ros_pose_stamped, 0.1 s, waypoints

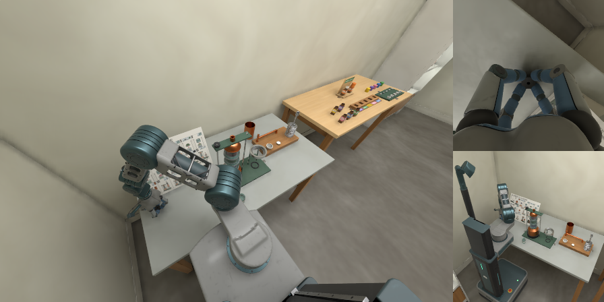R 468 283 25, 0 0 -100, 97 -23 0, 21, tips 0 -20 156, 20 0 156, 0 20 156, -21 0 156. Base. Camera 8 124 837, 57 -34 -75, -51 -86 0
pose: {position: {x: 0.4681, y: 0.2835, z: 0.0253}, orientation: {x: 0.784, y: 0.620, z: 0.001, w: 0.002}}
gripper: {position: 0.0211}
thumb: {thumb_x: 0.0000, thumb_y: -0.0197, thumb_z: 0.1556}
index: {index_x: 0.0197, index_y: 0.0000, index_z: 0.1556}
middle: {middle_x: 0.0000, middle_y: 0.0204, middle_z: 0.1563}
ring: {ring_x: -0.0205, ring_y: 0.0000, ring_z: 0.1558}
base: {forward: 0.0000, left: 0.0000, turn_left: 0.000}

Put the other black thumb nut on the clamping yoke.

pose: {position: {x: 0.4734, y: 0.2441, z: 0.0856}, orientation: {x: 0.722, y: 0.692, z: 0.000, w: -0.001}}
gripper: {position: 0.0058}
thumb: {thumb_x: 0.0000, thumb_y: 0.0018, thumb_z: 0.1437}
index: {index_x: -0.0118, index_y: 0.0000, index_z: 0.1346}
middle: {middle_x: 0.0000, middle_y: -0.0135, middle_z: 0.1339}
ring: {ring_x: 0.0119, ring_y: 0.0000, ring_z: 0.1348}
base: {forward: -0.0005, left: 0.0000, turn_left: 0.000}
